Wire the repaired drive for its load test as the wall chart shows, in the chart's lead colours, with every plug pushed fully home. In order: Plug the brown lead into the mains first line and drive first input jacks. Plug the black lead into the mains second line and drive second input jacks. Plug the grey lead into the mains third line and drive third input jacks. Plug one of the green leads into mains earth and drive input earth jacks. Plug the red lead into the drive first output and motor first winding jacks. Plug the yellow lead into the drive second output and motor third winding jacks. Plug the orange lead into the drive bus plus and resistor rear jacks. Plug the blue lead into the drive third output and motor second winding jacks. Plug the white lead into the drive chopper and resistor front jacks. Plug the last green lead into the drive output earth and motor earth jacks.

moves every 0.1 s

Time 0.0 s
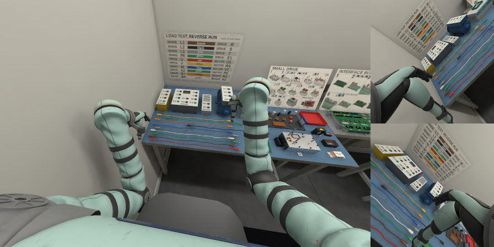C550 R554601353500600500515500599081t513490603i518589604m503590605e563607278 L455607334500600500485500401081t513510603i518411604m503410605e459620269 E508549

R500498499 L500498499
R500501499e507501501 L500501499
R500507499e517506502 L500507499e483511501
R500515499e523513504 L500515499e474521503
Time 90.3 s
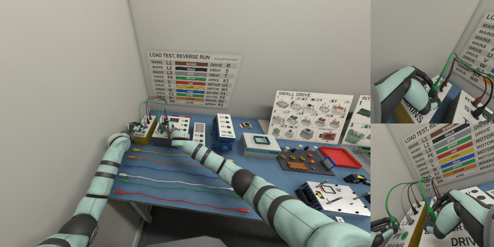C541 R466617377413539531534500594003t515528590i515548591m506538552e553603294 L441619382562540568575494435002t515471590i516452592m505462552e427615264 E493536

hold
R501501499501500500500 L501502498501500501500
R501504499502500501500 L501505497502500501500
R501506500503500501500 L501507497502500500500e496501498
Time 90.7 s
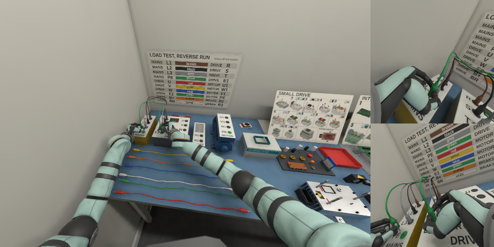C541 R467618377413538532534499594003t515528590i515548591m506538552e553604293 L441621381562539568576496435002t515471590i516452592m505462552e428616263 E493536

R501507500503500501500 L502508498502500500500e494500498
R501507499502500500500 L501507498502500501500e495499499
R501506499 L501505498e497499500
R501505499 L501504499e498499501
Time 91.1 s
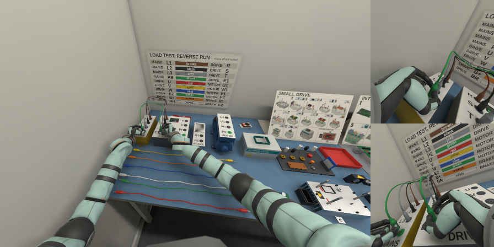C541 R467622377413537533534496594003t515528590i515548591m506538552e552606291 L442625381561538569576498434002t515471590i516452592m505462552e426616262 E493536

R501503499 L500503499
R501501499 L500501499
Rt501508497i502492495m500500501 L501501499
Rt501510496i502490494 Lt501490495i501510494m500500501
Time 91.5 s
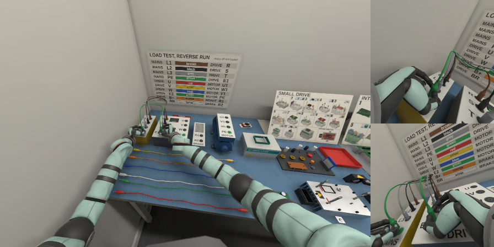C541 R467623378413537533534496594003t515528590i515548591m506538552e551606291 L442626381561538569576498434002t515471590i516452592m505462552e425616262 E493536

Rt501512495i503489492 Lt502488494i502512492
Rt501511496i502489493 Lt502486493i502514491
Rt500507497i501492495 Lt502485492i503515490
Rt500509497i502490494 Lt503483491i504517489
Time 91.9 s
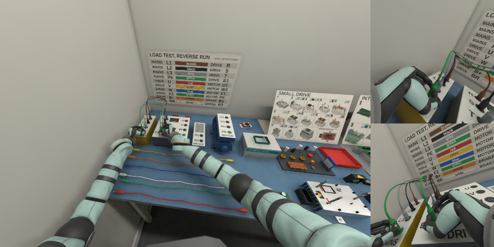C541 R467623377413537533534496594002t516528590i516548591m506538552e551606291 L442626381561538569575498434002t515471590i516452592m505462553e425616262 E493536

Rt501511496i503489493 Lt503482490i504517488
Rt501513494i501487491
Rt501515492i501486490
Rt501516492
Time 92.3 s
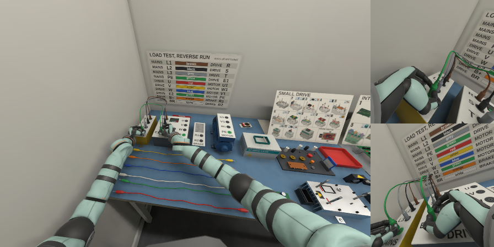C541 R467623377413537533534496594002t516528590i516548591m506538552e551606291 L442626381561538569575498434001t515471590i515451592m505462553e425616262 E493536

Rt501516492i503484489
hold
hold
Rt502519489i504481485 L500500499499500500500t503479487i505520484
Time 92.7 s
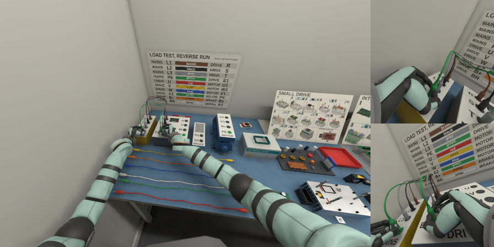C541 R467623377413537533534496594002t516528590i516548591m506538552e551606291 L442626381561538569575498434001t515471590i515451592m505462553e425616262 E493536

R500500499501500499500t502520488 L500501499498500501500t503479486i505521483
R500502499501500498500t502522488i504479484 L501503499496500503500
R501504499500500497500 L501504499495500504500
R501506499 L500506499
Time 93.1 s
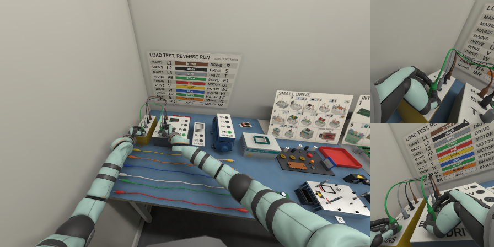C541 R467624377414539533534494594001t516529590i516548591m506538552e551606291 L442627381560543567575497434001t515470589i516451592m505462553e425615263 E493536

R501507499500500499500 L500508499498500501500
R501510500 L500510499
R501512501 L499513500
R501514501t501521486 L499513501
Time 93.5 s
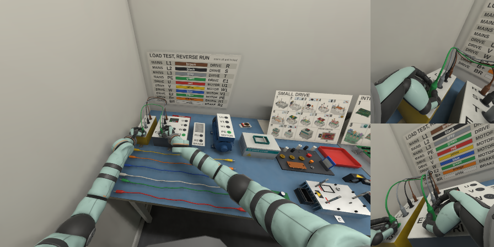C541 R466626378414539533533494594001t517530590i516548592m506538552e549606292 L442629382560544567575498434001t516470589i516452592m505462553e425615265 E493536

R501512501 L498513500
L498513500
R501511502t500520488i504479485 Lt501480488i504521485
R501506501t499510495i501489494 L499508500t500490495i502511494
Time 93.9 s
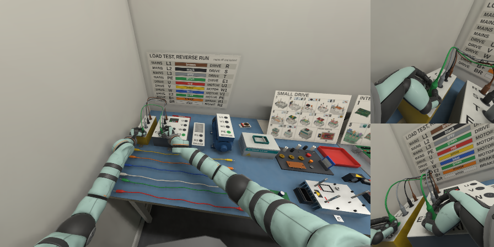C541 R466627379414539533533493594000t519530589i516548592m506538552e548606293 L441630383560544567575498434001t518470589i516451592m505462553e425615266 E493536

R501499500t499500500i500499500 L499501499t499500500i500501500
R500497499t499499500i499500500 L500498499t499501500i499499500
R500497499t499498500i498501499 Lt499502500i498499500
Rt499498500i499502499 Lt499502500i499498499
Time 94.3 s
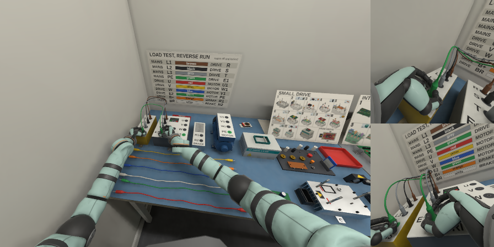C541 R467626377415540533534494594004t519527589i516550592m506538552e550607290 L442630381560545567576497435004t517473589i516450592m505462553e426615263 E493536

Rt499497500i500503499 Lt499503500i499497499
Rt497495501i499506499m500499504 Lt498505502i499494499m500500502
Rt497495501m500499505 Lt498505501i499495500m500501507
Rt497498501i499503500 Lt498502501i499497500
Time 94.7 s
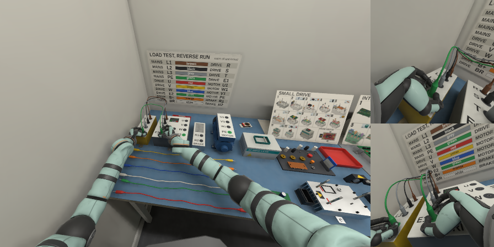C541 R467626377414540533534494594011t516523590i515556591m506537556e550607290 L442630381560545567576497435011t515478590i515444591m505463556e426615263 E493536

Rm499500505 Lm500501510
Rm499500505 Lm500500509
Ri499500500 Lm500499507
Rt499500500m500500503 Lm500499504
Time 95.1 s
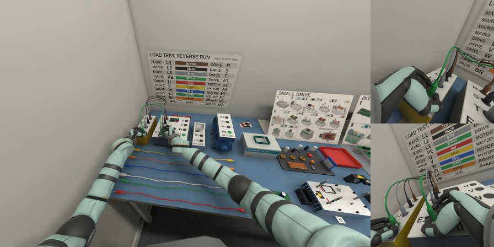C541 R467626377414540533534494594011t515523591i515556591m505537561e550607290 L442630381560545567576497435011t515477590i515444591m505463566e426615263 E493536

Lm500499501
Lm500499500
hold
Lm500499499
hold
L500500499
Lm500500499
Lm500500499
hold
R502497497 L499498496500499500500m500501498
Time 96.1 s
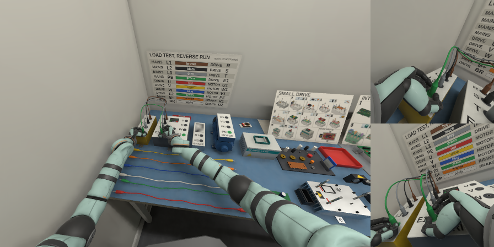C541 R467626377414540533534494594011t514523591i514556591m505537562e550607290 L442630381559545567576497435012t515477590i515444591m505462564e426615263 E493536

R511491488 L492492483501497502500
R520485477e532510492 L487486469501496503500
R525479463500500500500 L491480458502494504500e499516466
R527476454499499500500 L497475453502494504500e501515464
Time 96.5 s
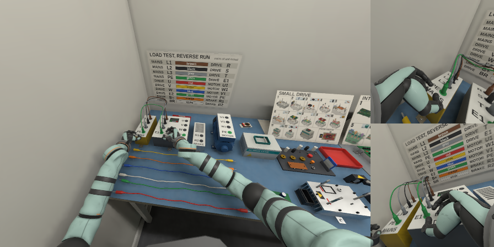C541 R476620365415541533534494594011t514523591i514556591m505537562e562611286 L437624367552547572580502440011t515477590i515444591m505463563e426621251 E493536

R532473455 L503469456501498501500e498510470
R536472460 L507467462499503498500
R534475466501500500500 L508469470499505497500
R530479472 L508473476499505496500
